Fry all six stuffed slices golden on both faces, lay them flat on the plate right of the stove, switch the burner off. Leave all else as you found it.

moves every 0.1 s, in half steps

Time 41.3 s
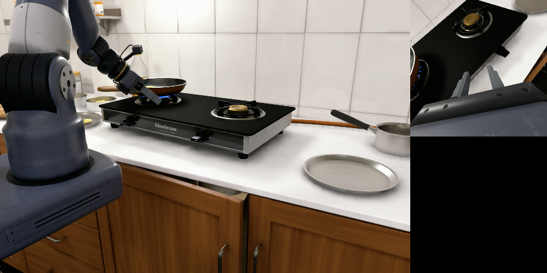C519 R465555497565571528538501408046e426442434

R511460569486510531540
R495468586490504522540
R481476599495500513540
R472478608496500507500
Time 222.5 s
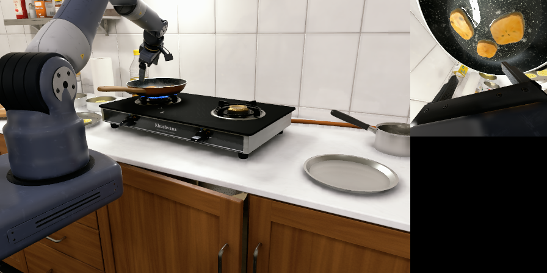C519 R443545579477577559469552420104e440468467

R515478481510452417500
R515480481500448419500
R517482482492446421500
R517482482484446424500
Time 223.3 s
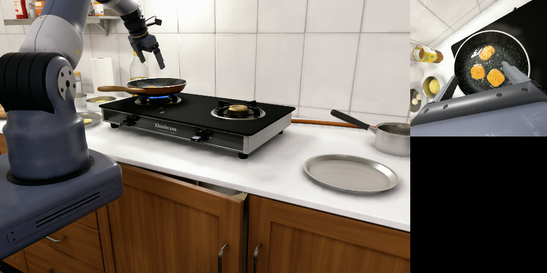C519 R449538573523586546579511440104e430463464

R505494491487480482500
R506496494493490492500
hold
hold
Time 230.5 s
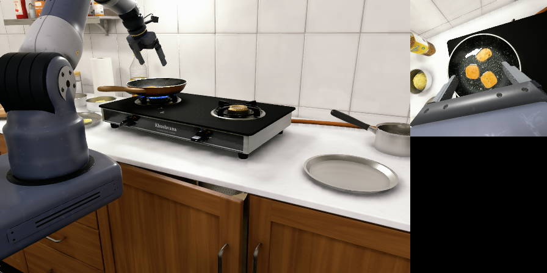C519 R450537572526587543585500448104e429464465

hold
hold
hold
hold
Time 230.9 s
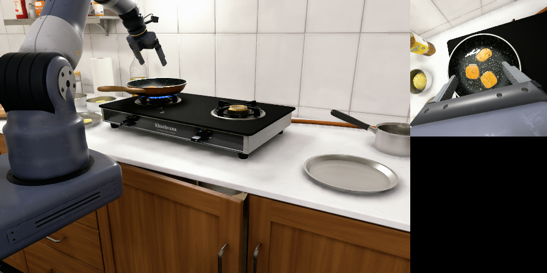C519 R450537572526587543585500448104e429464465

hold
hold
hold
hold
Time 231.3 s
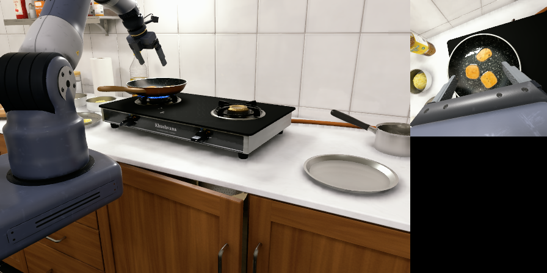C519 R450537572526587543585500448104e429464465

hold
hold
hold
hold
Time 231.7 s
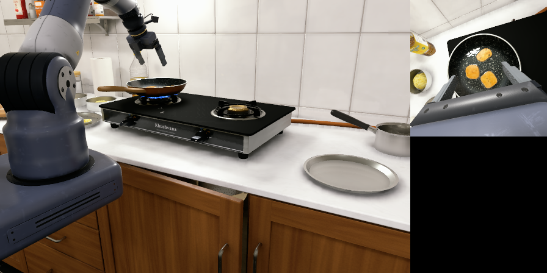C519 R450537572526587543585500448104e429464465

hold
hold
hold
hold
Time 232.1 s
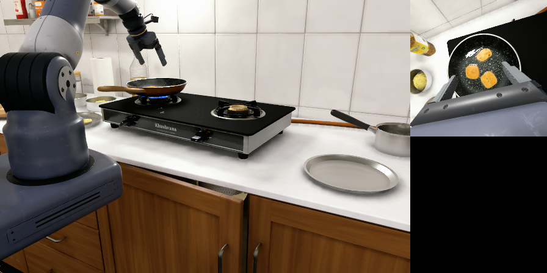C519 R450537572526587543585500448104e429464465

hold
hold
hold
hold
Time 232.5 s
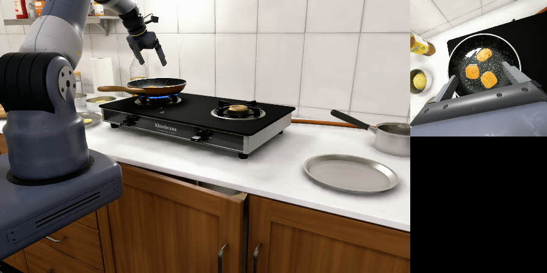C519 R450537572526587543585500448104e429464465

hold
hold
hold
hold
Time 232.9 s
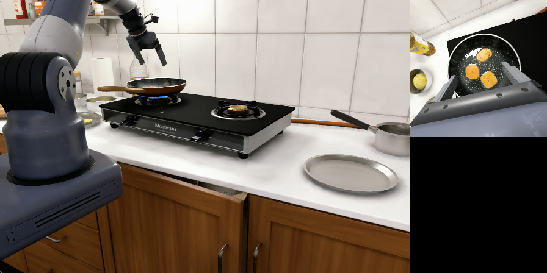C519 R450537572526587543585500448104e429464465

hold
hold
hold
hold
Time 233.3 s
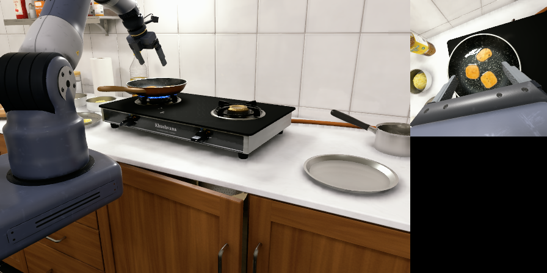C519 R450537572526587543585500448104e429464465

hold
hold
hold
hold
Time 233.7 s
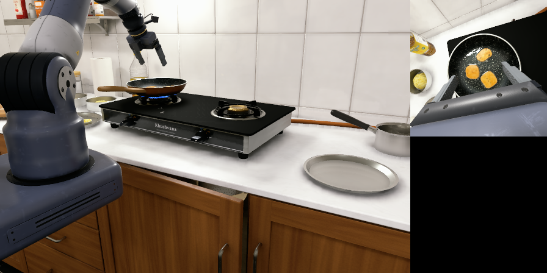C519 R450537572526587543585500448104e429464465

hold
hold
hold
hold
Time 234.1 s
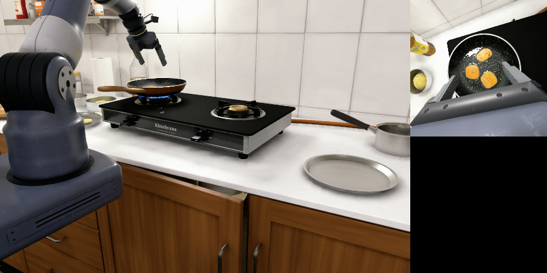C519 R450537572526587543585500448104e429464465

hold
hold
hold
hold
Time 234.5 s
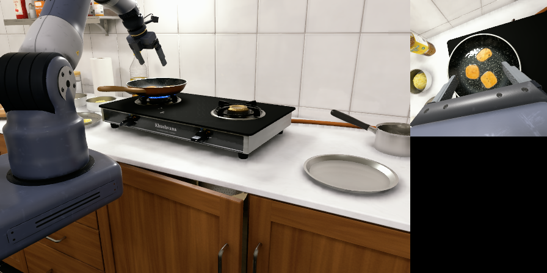C519 R450537572526587543585500448104e429464465

hold
hold
hold
hold
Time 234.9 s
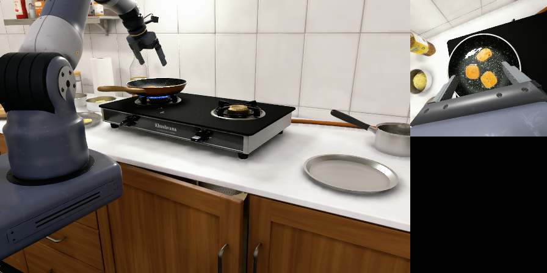C519 R450537572526587543585500448104e429464465

hold
hold
hold
hold
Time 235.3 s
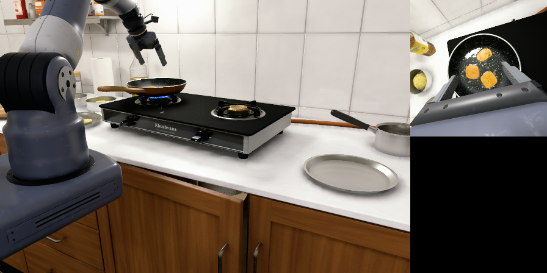C519 R450537572526587543585500448104e429464465

hold
hold
hold
hold
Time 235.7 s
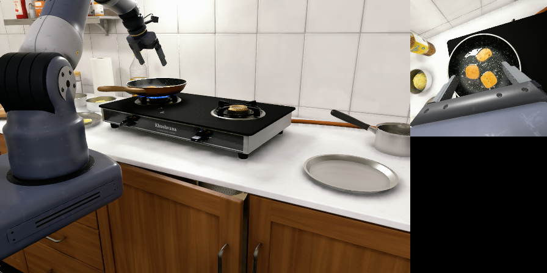C519 R450537572526587543585500448104e429464465

hold
hold
hold
hold
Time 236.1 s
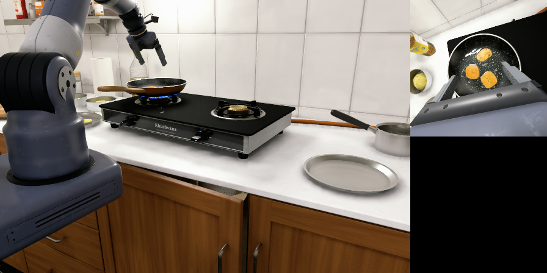C519 R450537572526587543585500448104e429464465

hold
hold
hold
hold
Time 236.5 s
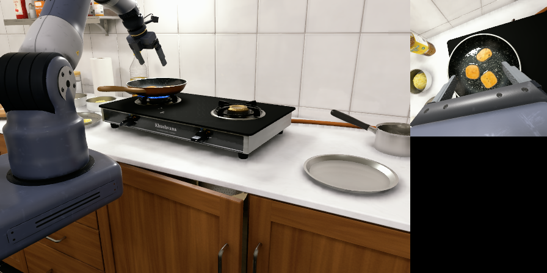C519 R450537572526587543585500448104e429464465

hold
hold
hold
hold
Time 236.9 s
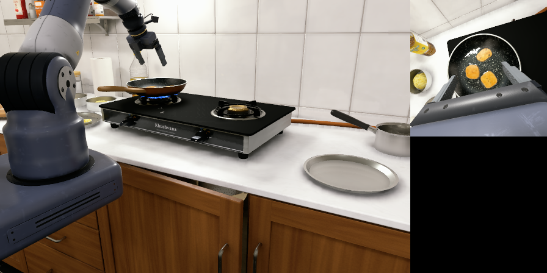C519 R450537572526587543585500448104e429464465

hold
hold
hold
hold
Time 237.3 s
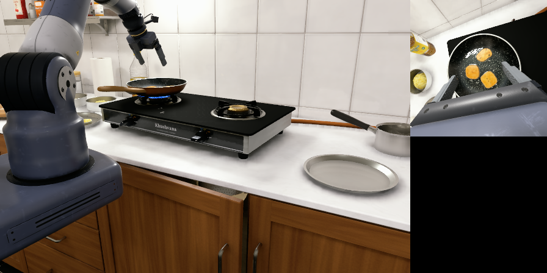C519 R450537572526587543585500448104e429464465

hold
hold
hold
hold
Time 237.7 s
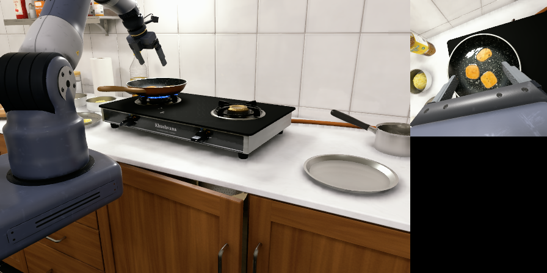C519 R450537572526587543585500448104e429464465

hold
hold
hold
hold
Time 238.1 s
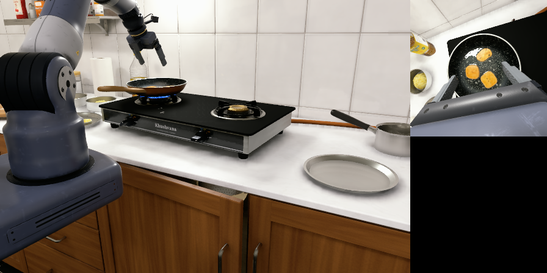C519 R450537572526587543585500448104e429464465

hold
hold
hold
hold
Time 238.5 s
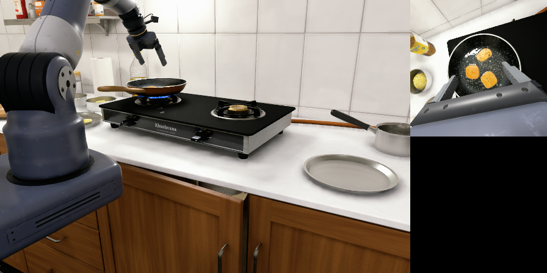C519 R450537572526587543585500448104e429464465

hold
hold
hold
hold
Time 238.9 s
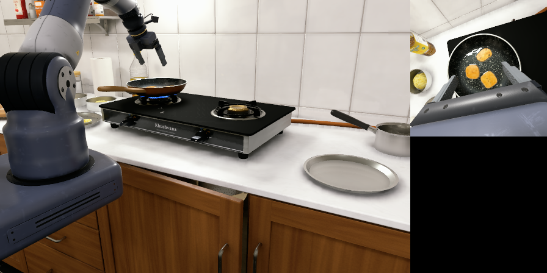C519 R450537572526587543585500448104e429464465

hold
hold
hold
hold
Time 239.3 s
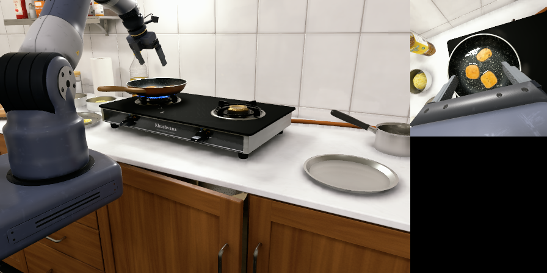C519 R450537572526587543585500448104e429464465

hold
hold
hold
hold
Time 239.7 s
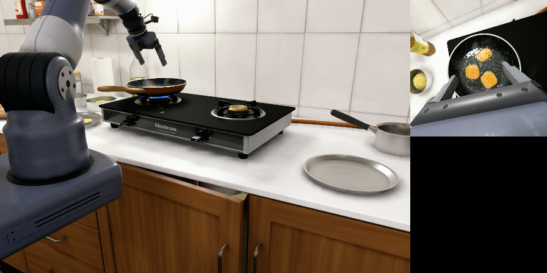C519 R450537572526587543585500448104e429464465

hold
hold
hold
hold
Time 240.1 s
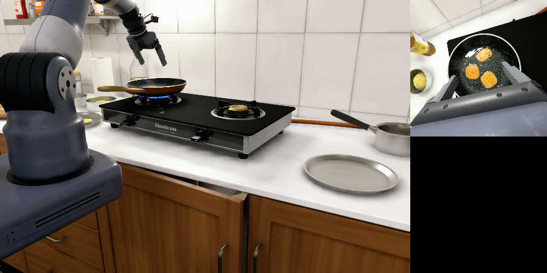C519 R450537572526587543585500448104e429464465

hold
hold
hold
hold
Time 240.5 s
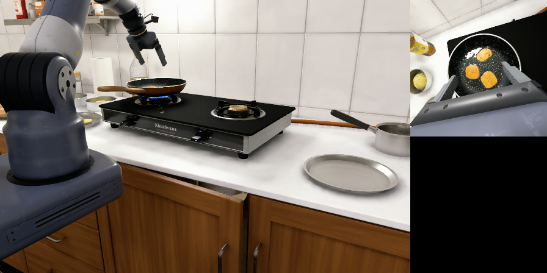C519 R450537572526587543585500448104e429464465

hold
hold
hold
hold
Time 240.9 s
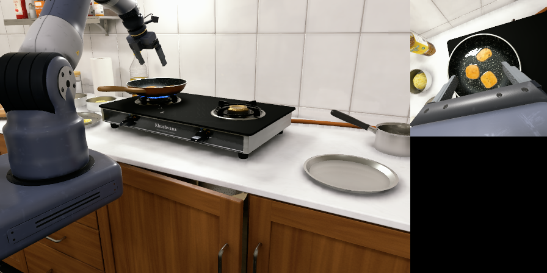C519 R450537572526587543585500448104e429464465

hold
hold
hold
hold
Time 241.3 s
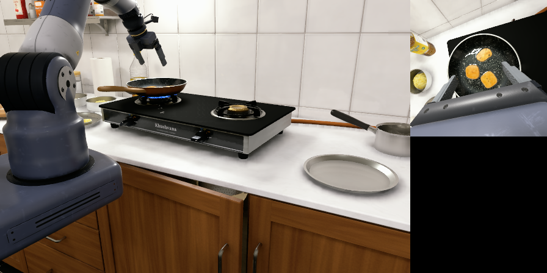C519 R450537572526587543585500448104e429464465

hold
hold
hold
hold
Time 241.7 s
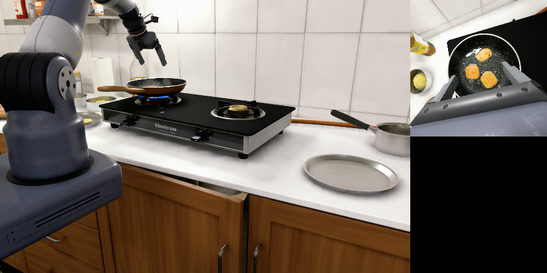C519 R450537572526587543585500448104e429464465

hold
hold
hold
hold
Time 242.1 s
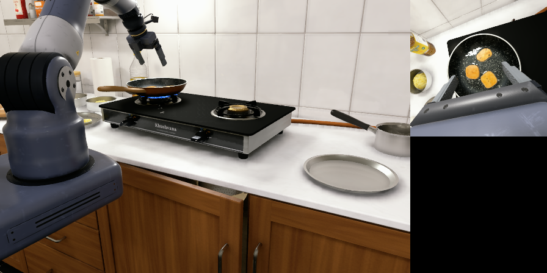C519 R450537572526587543585500448104e429464465

hold
hold
hold
hold
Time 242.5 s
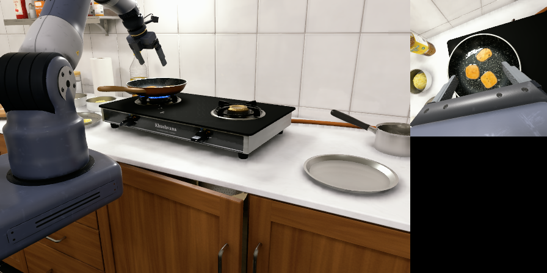C519 R450537572526587543585500448104e429464465

hold
hold
hold
hold
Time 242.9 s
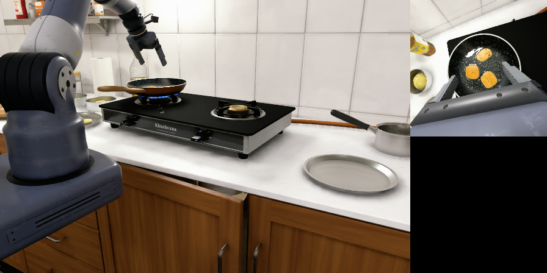C519 R450537572526587543585500448104e429464465

hold
hold
hold
hold
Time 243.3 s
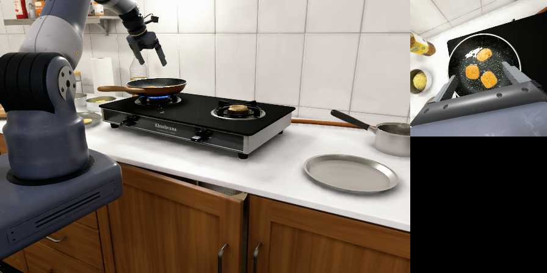C519 R450537572526587543585500448104e429464465

hold
hold
hold
hold
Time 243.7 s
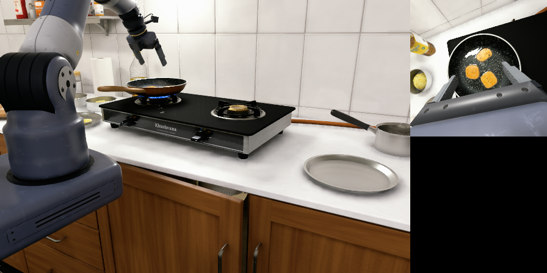C519 R450537572526587543585500448104e429464465

hold
hold
hold
hold
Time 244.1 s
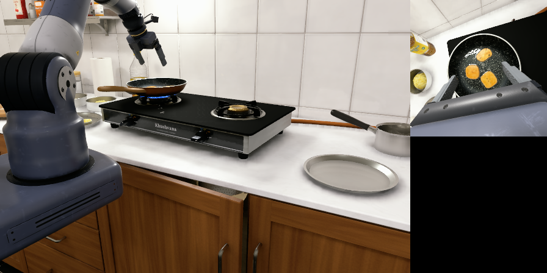C519 R450537572526587543585500448104e429464465

hold
hold
hold
hold
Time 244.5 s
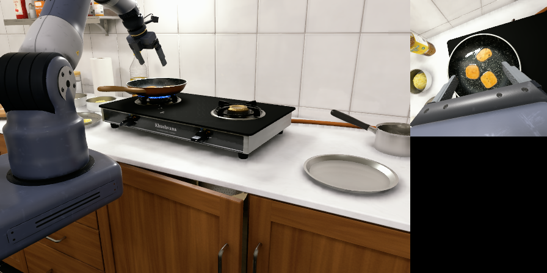C519 R450537572526587543585500448104e429464465

hold
hold
hold
hold
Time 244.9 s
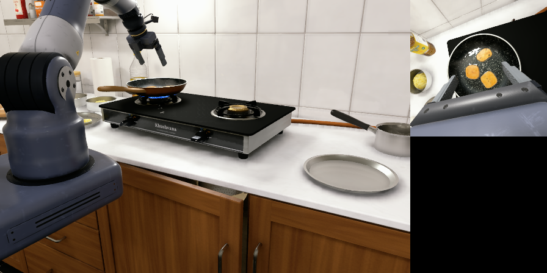C519 R450537572526587543585500448104e429464465

hold
hold
hold
hold
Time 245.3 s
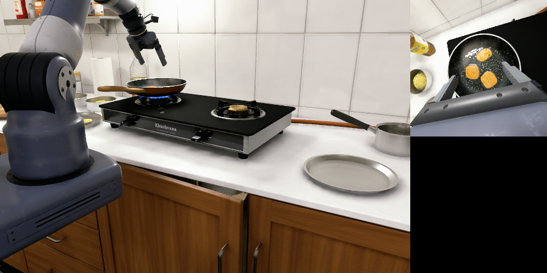C519 R450537572526587543585500448104e429464465

hold
hold
hold
hold
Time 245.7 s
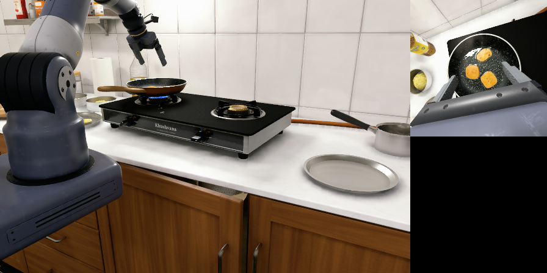C519 R450537572526587543585500448104e429464465

hold
hold
hold
hold
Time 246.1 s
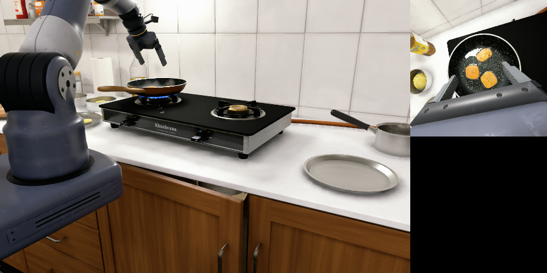C519 R450537572526587543585500448104e429464465

hold
hold
hold
hold
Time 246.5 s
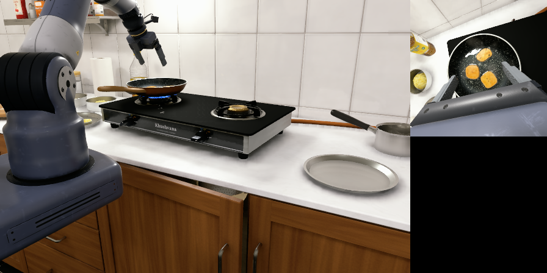C519 R450537572526587543585500448104e429464465

hold
hold
hold
hold
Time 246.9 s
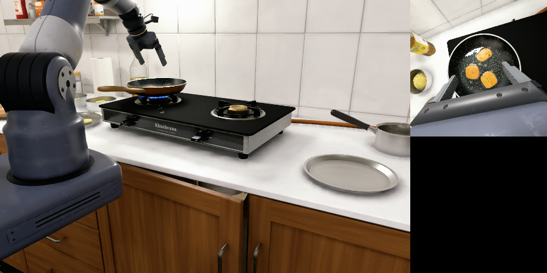C519 R450537572526587543585500448104e429464465

hold
hold
hold
hold
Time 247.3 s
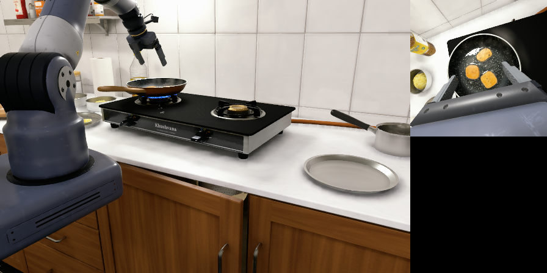C519 R450537572526587543585500448104e429464465

hold
hold
hold
hold
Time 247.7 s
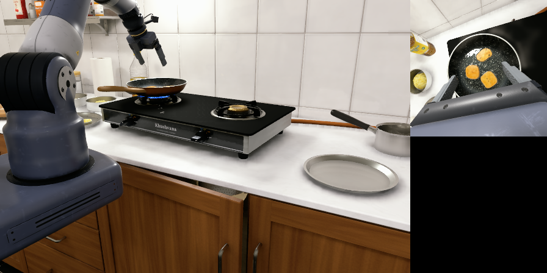C519 R450537572526587543585500448104e429464465

hold
hold
hold
hold
